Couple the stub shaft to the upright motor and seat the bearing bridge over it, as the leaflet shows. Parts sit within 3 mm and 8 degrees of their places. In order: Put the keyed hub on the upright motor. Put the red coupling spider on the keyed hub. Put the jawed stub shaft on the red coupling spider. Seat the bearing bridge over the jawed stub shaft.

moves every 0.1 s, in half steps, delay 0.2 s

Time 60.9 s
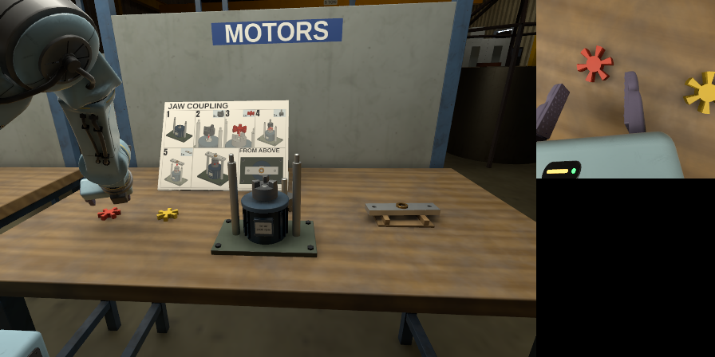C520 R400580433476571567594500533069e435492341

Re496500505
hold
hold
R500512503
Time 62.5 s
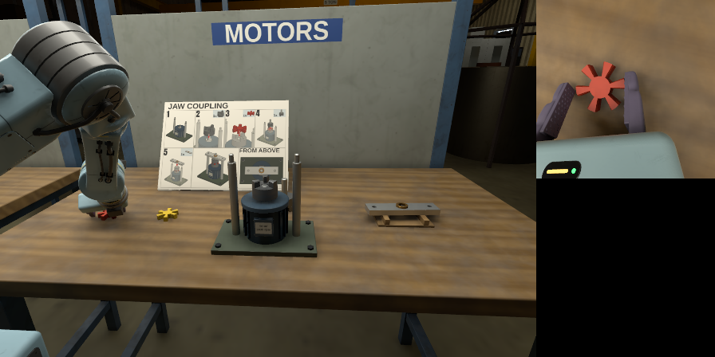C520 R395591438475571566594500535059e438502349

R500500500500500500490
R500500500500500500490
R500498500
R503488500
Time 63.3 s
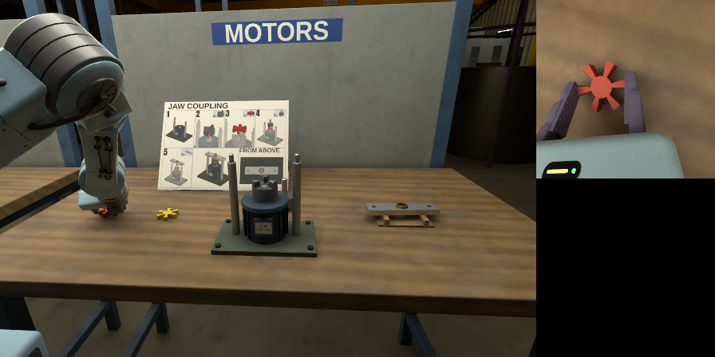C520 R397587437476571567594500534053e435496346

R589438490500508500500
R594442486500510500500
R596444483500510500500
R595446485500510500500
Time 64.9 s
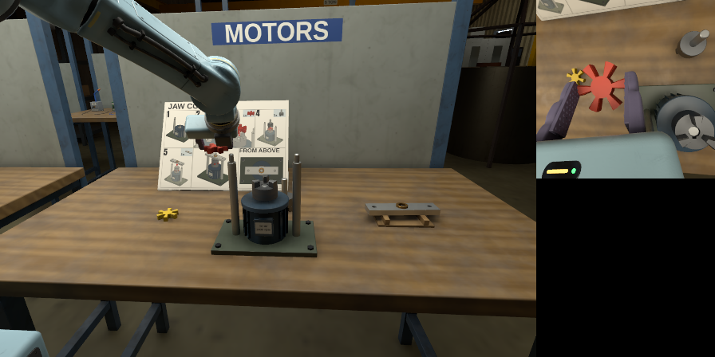C520 R476543422497570571600500504053e428477328

R587516443501510498500
R562538439501508498500
R535550441
R513542457498502499500
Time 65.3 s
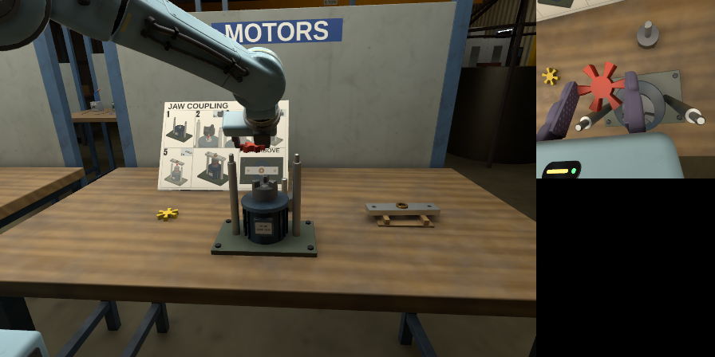C520 R499543410504570571600500495053e437483323

R502528474
R497514488
R499508494
R500502497
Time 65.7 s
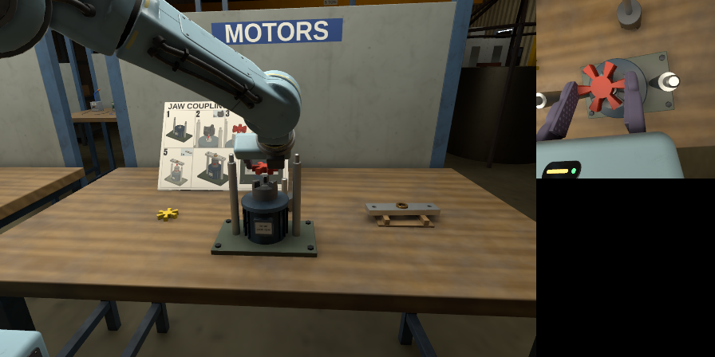C520 R501551402505571571600499493053e439484319

hold
hold
hold
R500504500
R500510500
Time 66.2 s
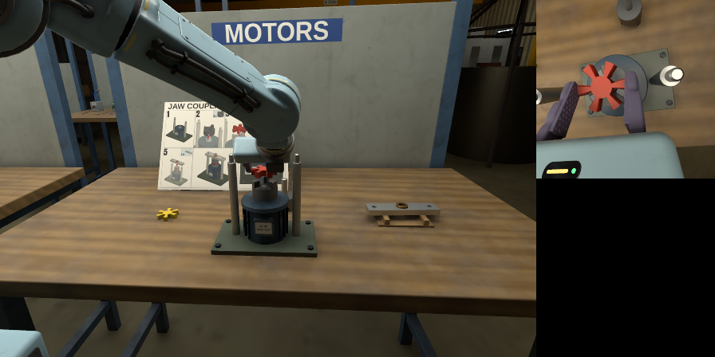C520 R501552402505571571600500493053e439484319

R500514500499502502500
R500516500
R500516500
R500516500
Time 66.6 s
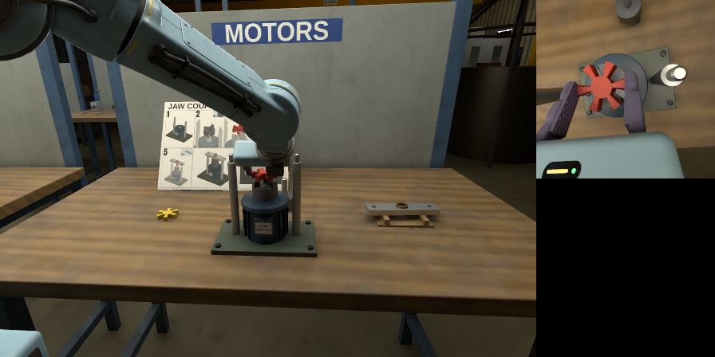C520 R501554402505571570600500492053e440484319

R500516500
R500514500
hold
hold
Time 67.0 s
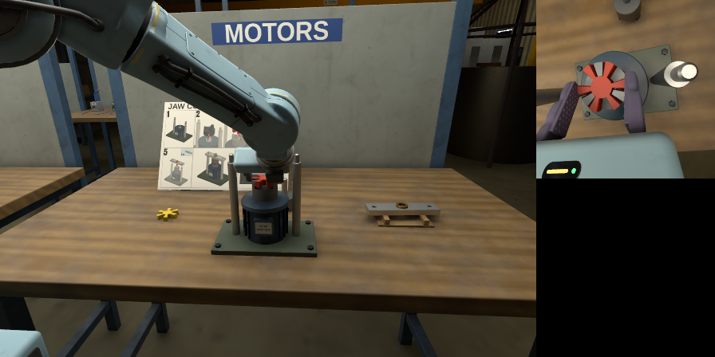C520 R501558402505571570600500492053e441486319

hold
R500500500500500500510
R500500500500500500509
hold
hold
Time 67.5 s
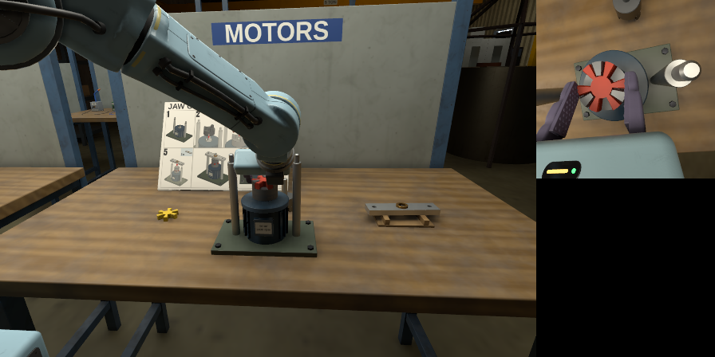C520 R501558402505571570600500492056e441486319

R501498498
R504488495
R506476489
R503462477
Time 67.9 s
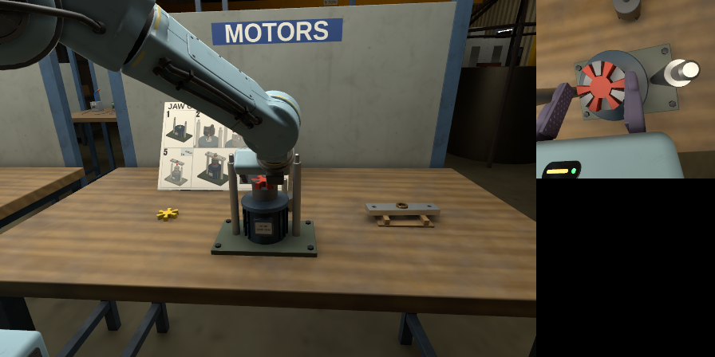C520 R502557401505571570600500492063e441485319

R500448464
R495432454e472464464
R489424451
R480422460
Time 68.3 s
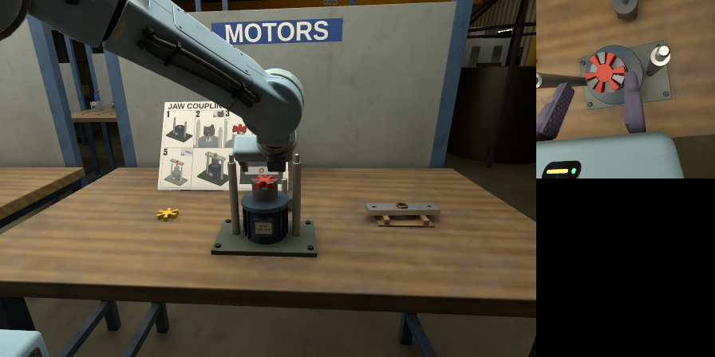C520 R502548396505571570600500492063e438482316

R474430478
R479448489
R486468495
R494486501
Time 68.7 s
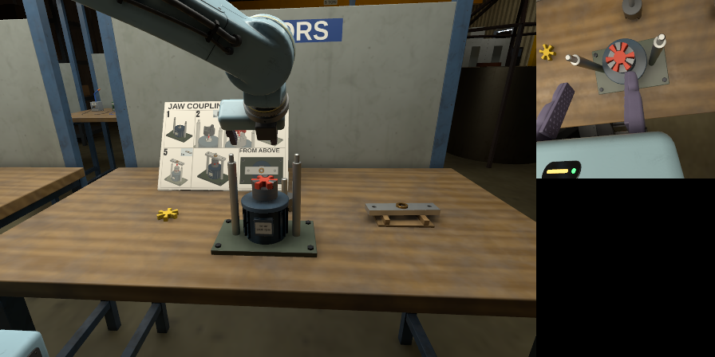C520 R497531388505571570600500492063e428472310

hold
hold
hold
B503500500
B510500500
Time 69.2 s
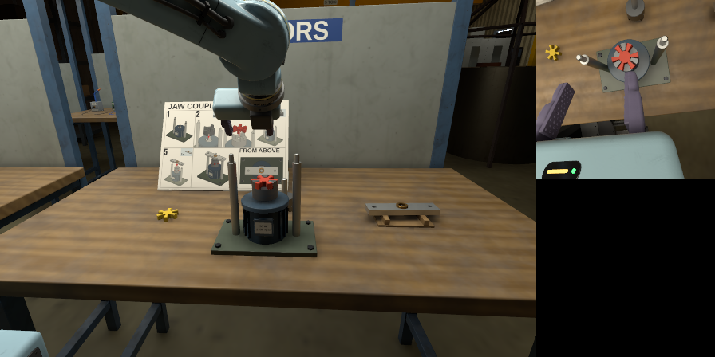C520 R496529388505571570600500492063e427471310

B522500500
B533500500
B544500500
B552500500
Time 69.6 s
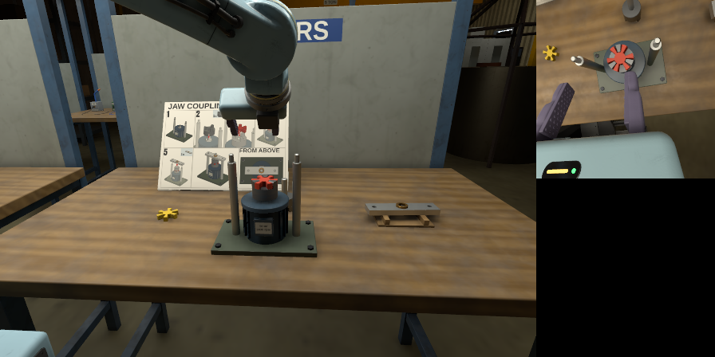C520 R502529388505571570600500492063e436471309

B558499500
B561499500
B563500500
B563500501
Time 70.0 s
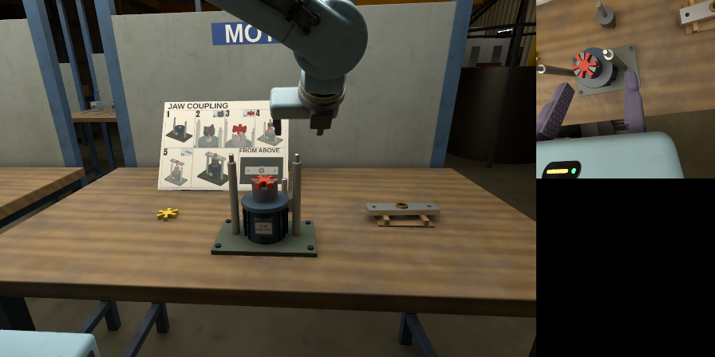C520 R522529386505571570600500492063e453471307

B561500501
B555500500
B548499500
B540499500
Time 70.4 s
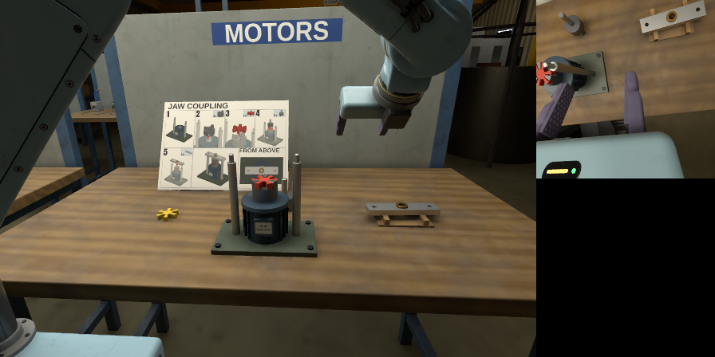C520 R549529384505571570600500492063e480471306

B530500500
B519500500
hold
hold
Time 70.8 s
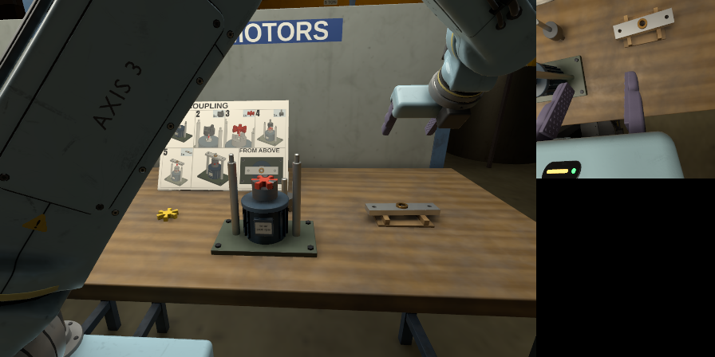C520 R569530383505571570600501492063e500471304

hold
hold
hold
hold
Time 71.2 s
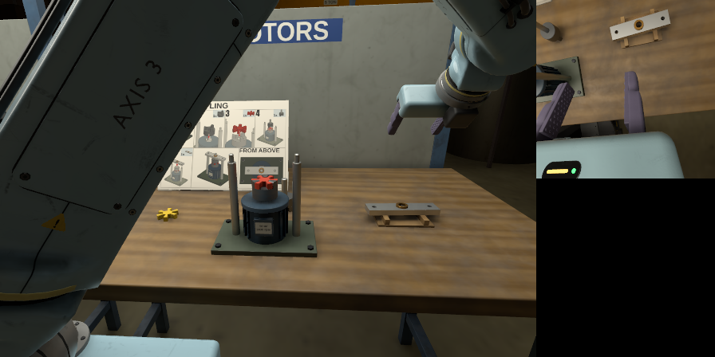C520 R569529383505571570600500493063e500471304

R493504509500496500473
R486512522500492500500
R473522542500488500500
R462532559500482500500
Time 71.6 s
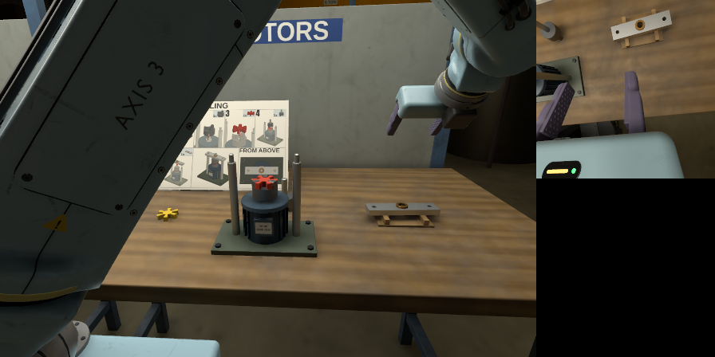C520 R567530385503571570600500495054e500472305

R452538572502478501500
R448542581503474500500
R445542581501474498500
R446542580500474500500
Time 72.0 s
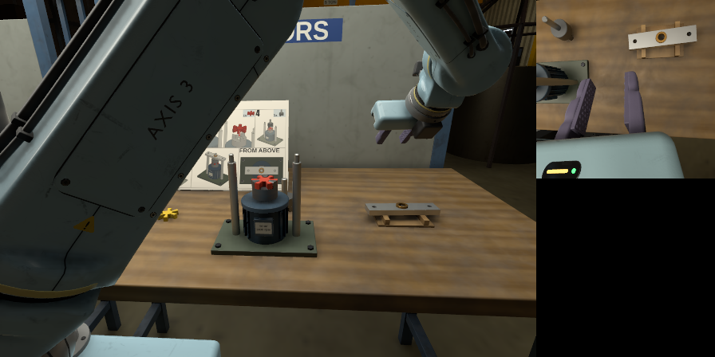C520 R558538400492570571599500511036e504476312

R446542580500472500500
R449542579498472499500
R451540573498476499500
R457536563500480500500
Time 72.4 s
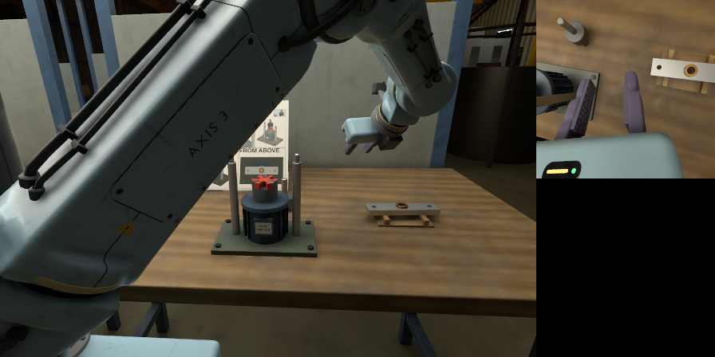C520 R546547417478571567595500531036e508485323

R469526547500486500500
R480516530500490500500
R490506513
hold
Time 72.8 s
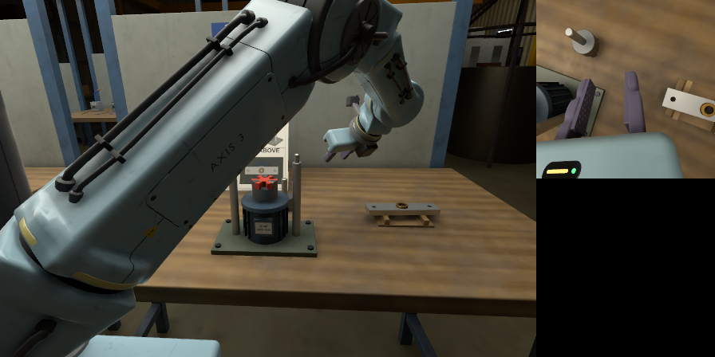C520 R539553428471571564591500542036e509490331

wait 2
R492504504498496499500
R480510510497492498500
R457522520492486497500
R439532526491478495500
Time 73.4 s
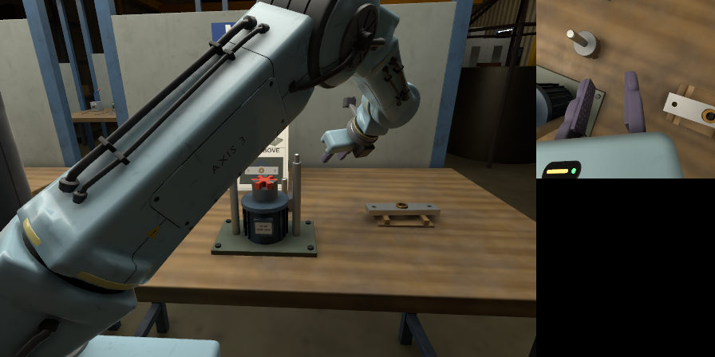C520 R538554429470571563590500544036e509492333

R426538534489472494500
R422540536489470491500
R423540534489470491500
R434536530491474493500
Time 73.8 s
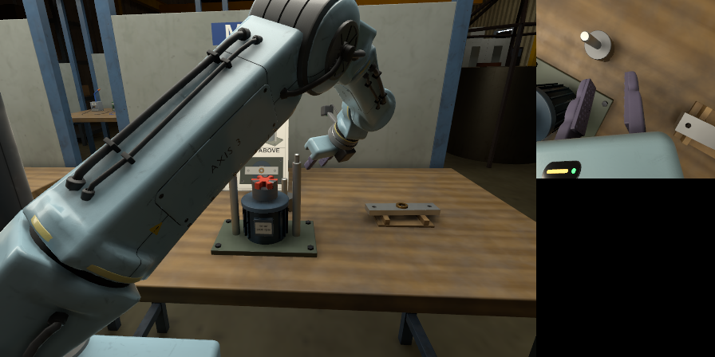C520 R524561435462577551581500559036e505495343

R453526522494482495500
R470514512498490496500
R486506505498494499500
hold
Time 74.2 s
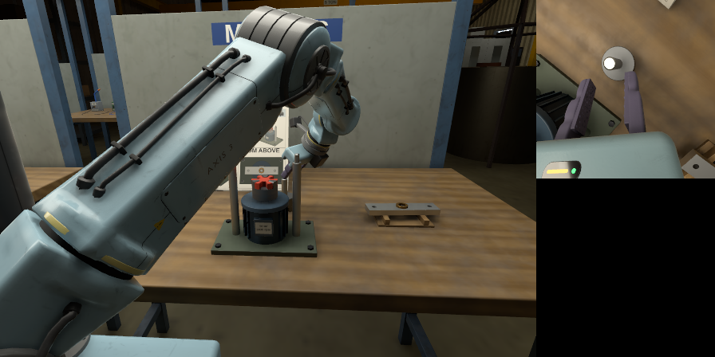C520 R512567441458581541570500571036e501498350

hold
hold
R498508503
R496518505
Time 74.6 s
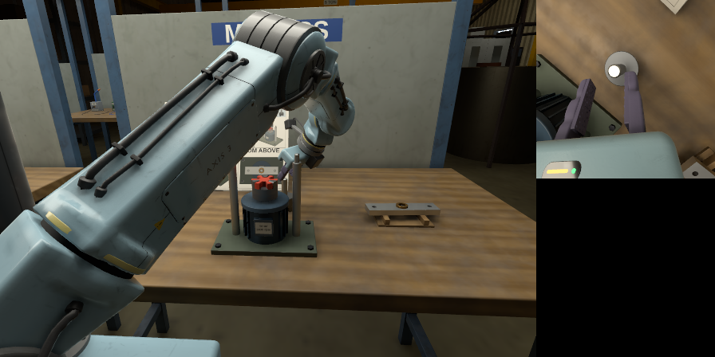C520 R511568441458582539568500573036e501499351

R493530509
R490538510
R487540507
R488532503501500498487e506510502
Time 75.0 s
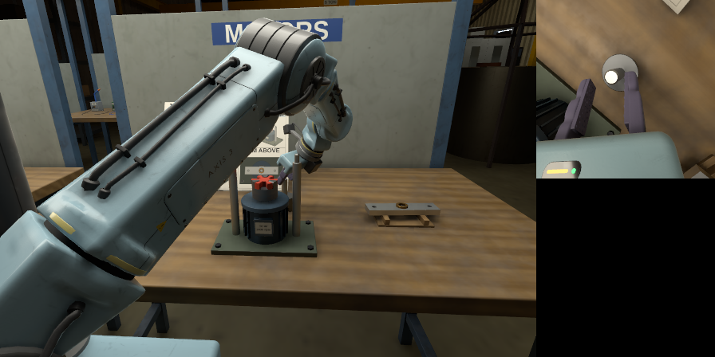C520 R509574443458582539568500573036e501502353

R489522501
R493514499
R496506499
hold
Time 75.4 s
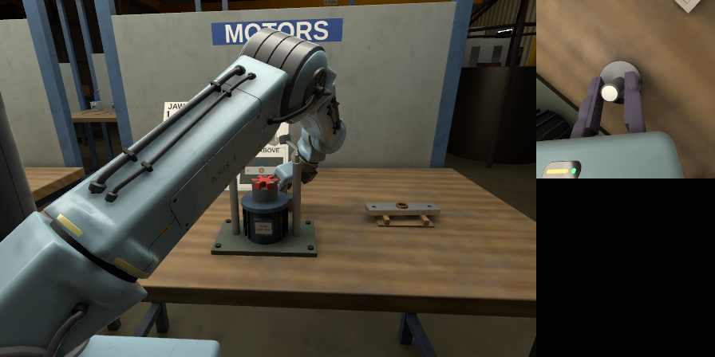C520 R507580443458582539568500573023e502504353

hold
R500500500500500500477
hold
hold
hold
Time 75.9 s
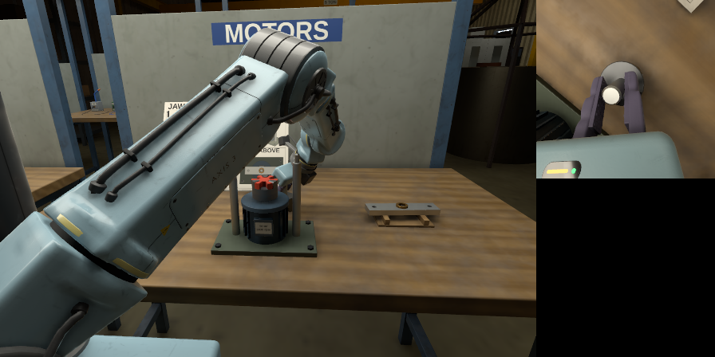C520 R507580443458582539568500573016e502504353

hold
hold
R500492500500502500500
R501480498
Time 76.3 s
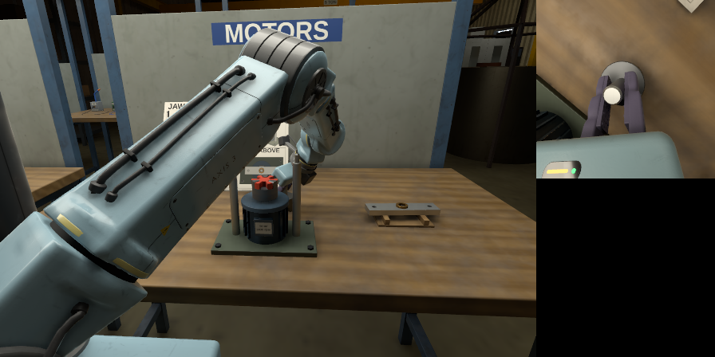C520 R507580443458582539568500573015e502504353

R497456490500506500500
R494434478502516501500
R493416464502524501500
R491410455499530502500
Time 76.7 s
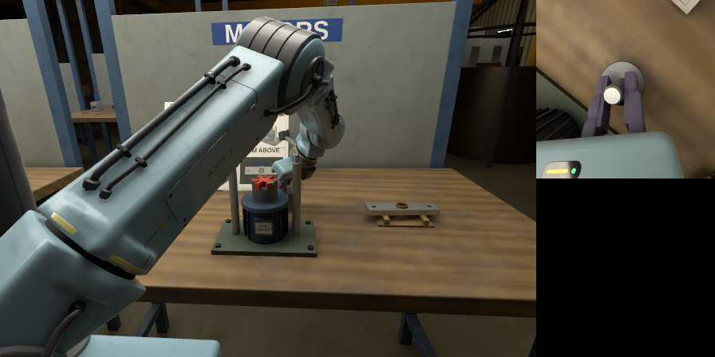C520 R506574442460582541571500570015e500500352

R491410453499532502500
R491412450500534500500
R492416445500534500500
R490418441500534500500
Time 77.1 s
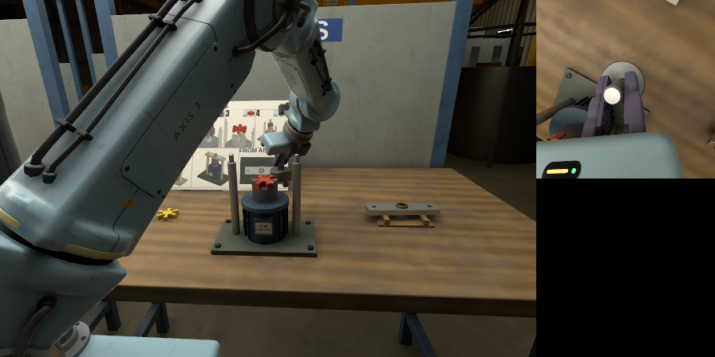C520 R505556433470582549585500552015e492482340

R485432435500534500500
R480450424500536500500
R477474419500534500500
R476498423499530502500
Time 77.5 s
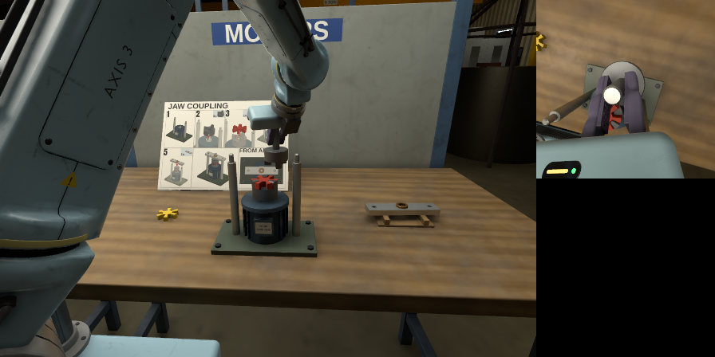C520 R501539417486582556597500525015e474463322

R479510439499522502500
R487508462500514500500
R495504481500508500500
R496502492
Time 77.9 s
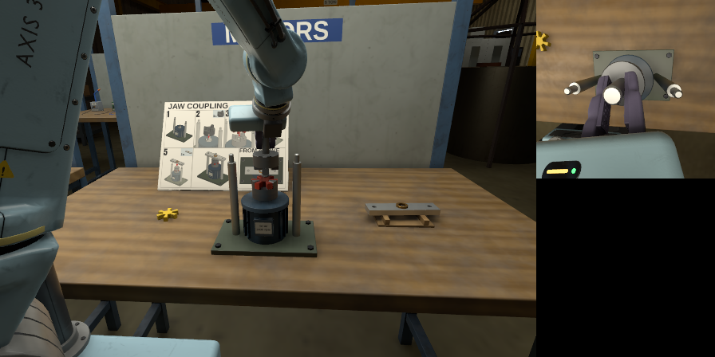C520 R497540404496582558600500508015e465458312

R498500496
hold
hold
R500502500500502500500
R500508500
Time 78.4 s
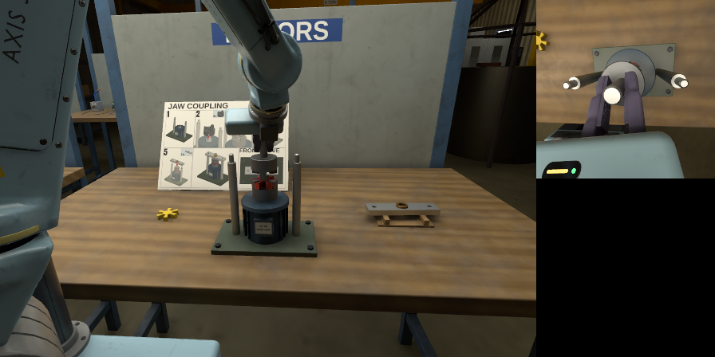C520 R496541403496582558600500506015e464457311

R500512500
R500512500
R498512499
R500512497
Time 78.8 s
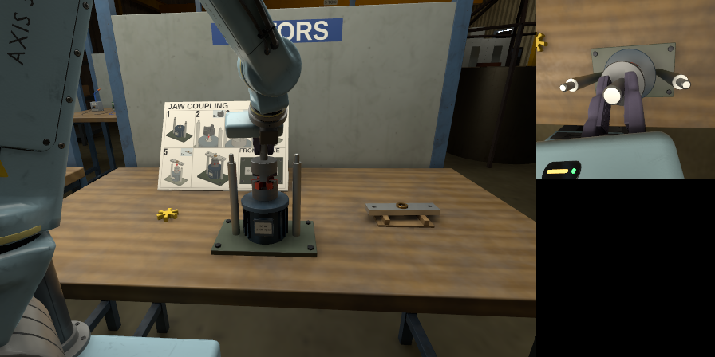C520 R497543403497582557600500505015e465458313

R501512498
R501508498
R500504500
hold
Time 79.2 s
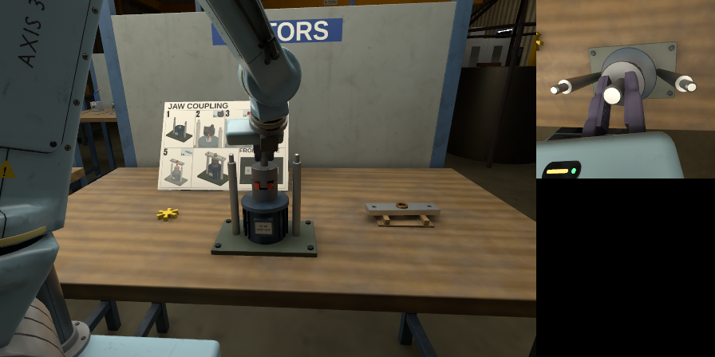C520 R497546403497582557600500505015e467458314

hold
R500500500500500500510
R500500500500500500508
hold
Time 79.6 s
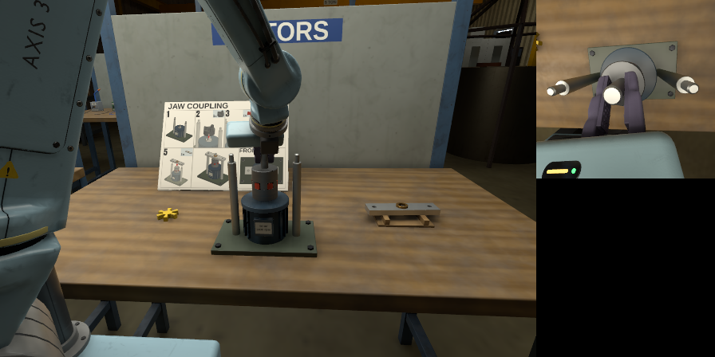C520 R497547403497582557600500505017e467459314

hold
R501498498
R504486495
R509468489
R512442484503504500500
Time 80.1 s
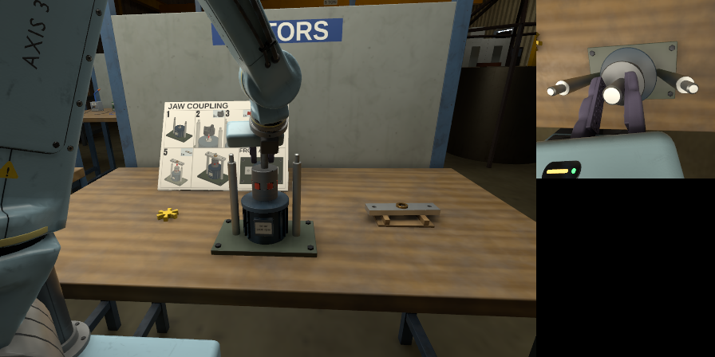C520 R497546403497582557600500506023e466458313

R517424485507508501500
R530434500514514501500
R547458518520522500500
R558484532521528499500
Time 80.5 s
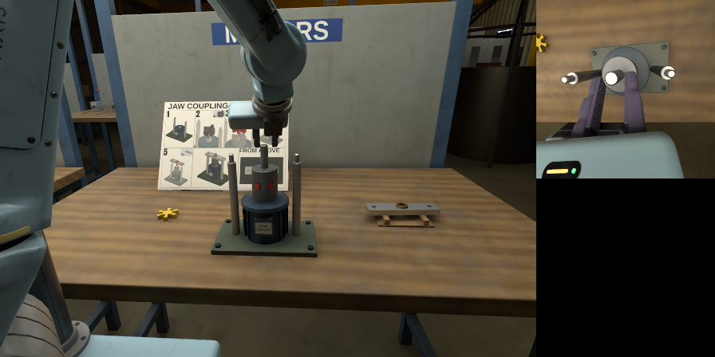C520 R499535400499580560600500503023e462456308

R565500537522530497533
R570512537521532496500
R574520532518534496500
R572526528516534495500
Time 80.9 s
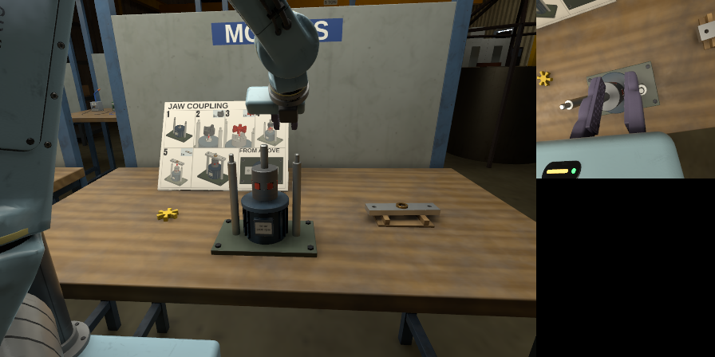C520 R513530407514569571598500481032e467458310

R573530523511536496500
R575534515507536498500
R569534515505534496500e558532522
R574536509501538498500e539530538
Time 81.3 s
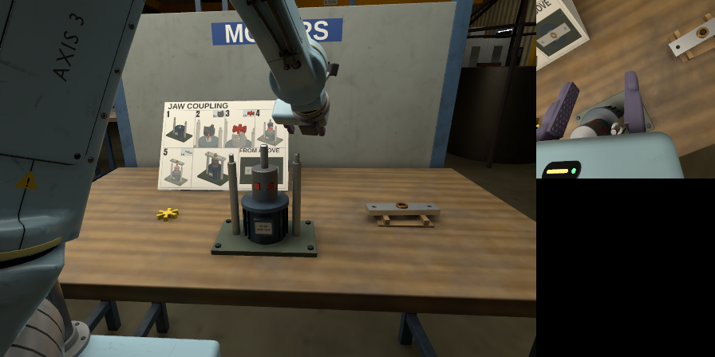C520 R527535412532562572591500459056e477462313

R565538510500538500500e522528550
R564540506498538503500e515528552
R564542502496538505500
R559542502494538505500
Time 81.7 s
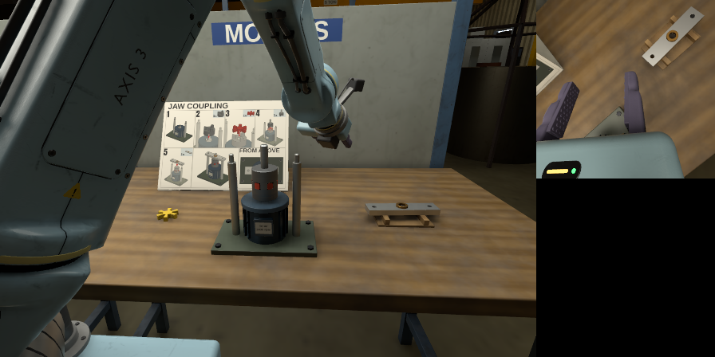C520 R544544414553560560575500433056e487469323

R554544502492538507500
R550544501494538508500
R548546499495538509500
R543546500495536509500
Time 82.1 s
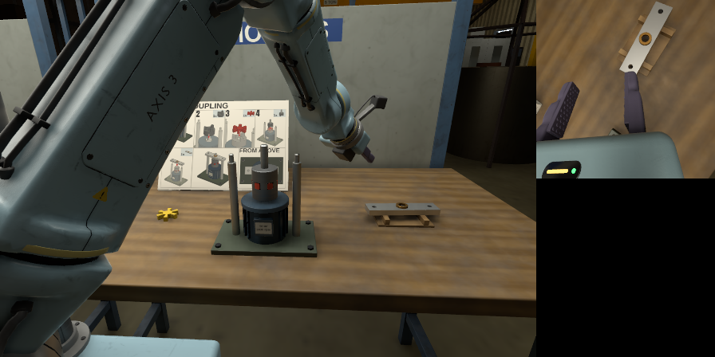C520 R556553414564566540553500415056e492478334

R543546500494538511500
R543550503497538510500
R542552505498538509500
R540550503498534506500
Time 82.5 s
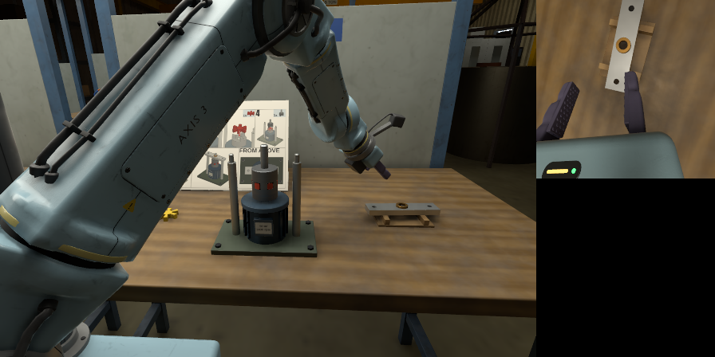C520 R566563414567572518526500404056e498489343

R538548504499530504500
R528536504502524501500
R519524502500516500500
R508510499
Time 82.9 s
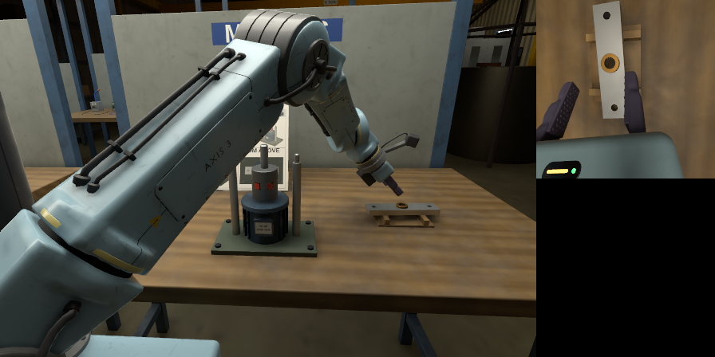C520 R574574415566575501502500400056e503502352

hold
R500498500501500498500
hold
hold
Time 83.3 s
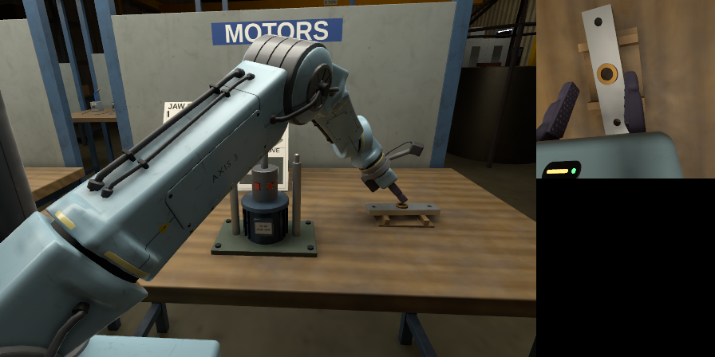C520 R576576415566575498497500400056e503504353

R504512501
R509526502
R515540504500498500500
R516544505500498500491
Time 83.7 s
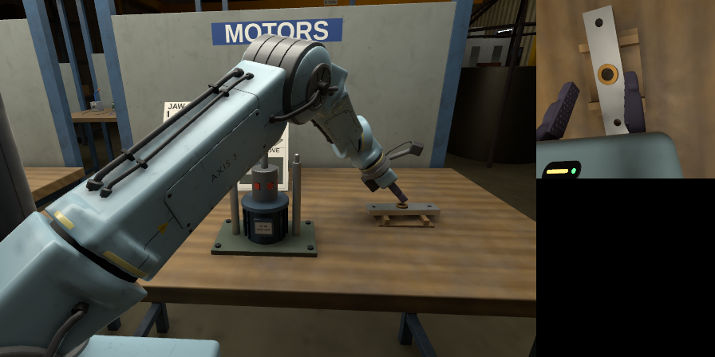C520 R576577415567574498497500400056e503505353

R515536507
R511522506
R505508504
hold
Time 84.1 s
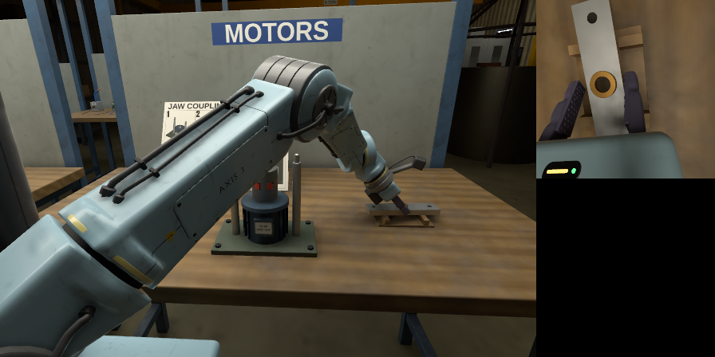C520 R580586417567574499498500400047e506512355

hold
R500500500500500500460
R500500500500500500460
R500500500500500500460
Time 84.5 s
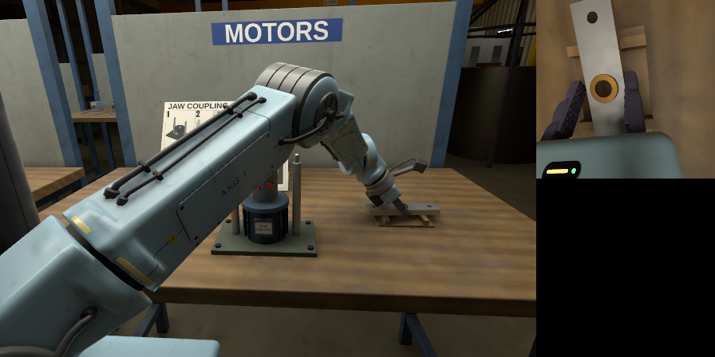C520 R580587417567574499498500400047e506513356

R500500500500500500460
hold
hold
R500498500
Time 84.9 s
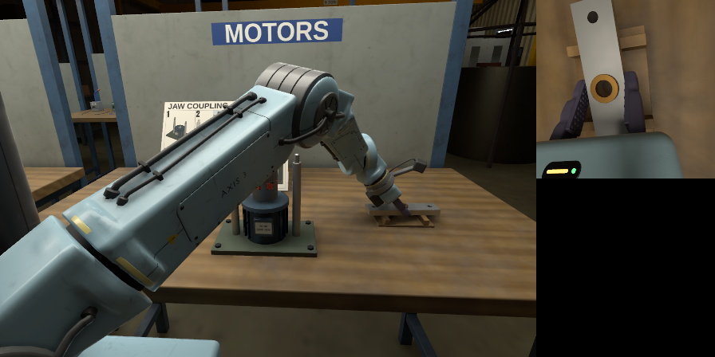C520 R580587417567574499498500400040e506513356

R500488500
R497472498
R484448495
R463430492
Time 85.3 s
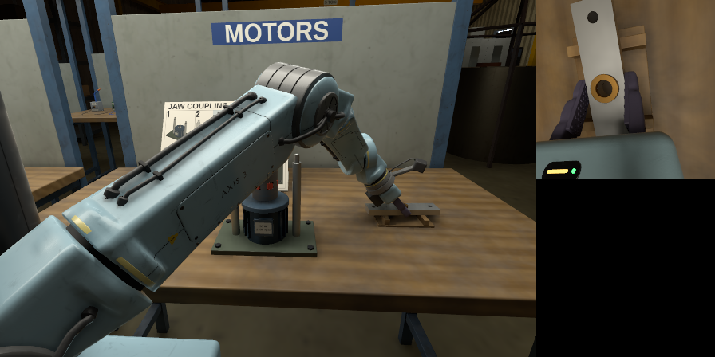C520 R580585417567574498498500400039e506511355

R441422488
R425422483
R416426481500502497500
R413430481
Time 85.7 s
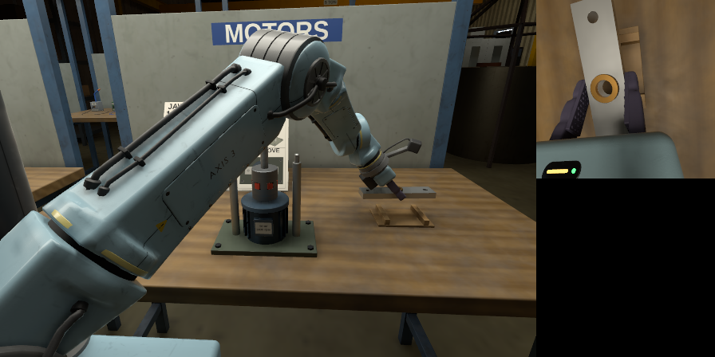C520 R573573415567574499498500400039e501501352

R412432483500504500500
R414432484
R411432484
R408432485499502502500
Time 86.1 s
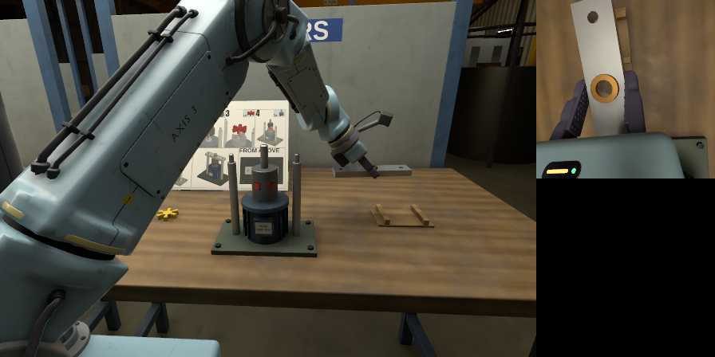C520 R555557411568574498497500400039e488484346

R409434483
R408436482500502500500
R405440479500502500500
R403444478
